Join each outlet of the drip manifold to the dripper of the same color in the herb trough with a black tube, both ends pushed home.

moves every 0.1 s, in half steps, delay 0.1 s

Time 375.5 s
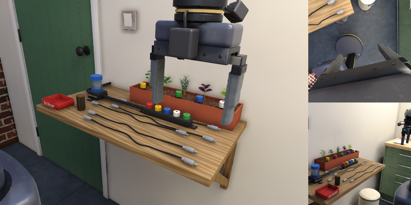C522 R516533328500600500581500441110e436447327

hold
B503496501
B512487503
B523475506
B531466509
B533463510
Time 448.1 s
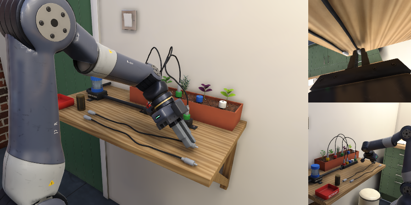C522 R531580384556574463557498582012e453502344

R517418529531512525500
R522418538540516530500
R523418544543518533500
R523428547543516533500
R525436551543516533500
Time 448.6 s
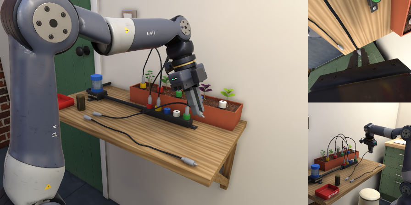C522 R537558394528595488570488570012e458503345

R525448557543516533500
R524458564543518533500
R521472567543518533500
R520486571543518533500
R520498577543518535500
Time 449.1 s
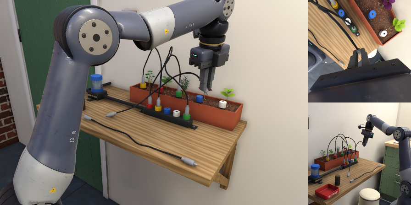C522 R543548412499597526584487552012e475509352

R519510581543520535500
R514520584543520533500
R506526588543520530500
R502532579536518526500
R497534564525516520500
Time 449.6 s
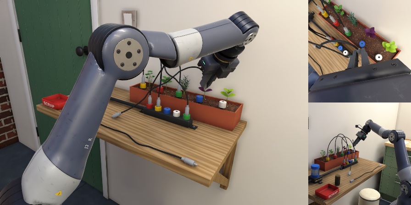C522 R547554435480577561594498533012e486516356

R496530544516510512500
R494520522
R498510506
R497502500
R498500499
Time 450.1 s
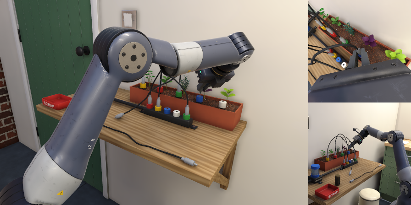C522 R546558441479571567596500529012e486516357

hold
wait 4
R497498497
hold
hold
hold
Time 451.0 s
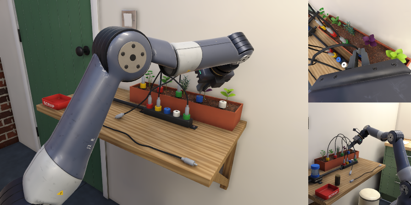C522 R546558441480571567596500529012e486516357

R500504500502500501500
R500510500504500501500
R500512500
R500508497
R498516499497500500500
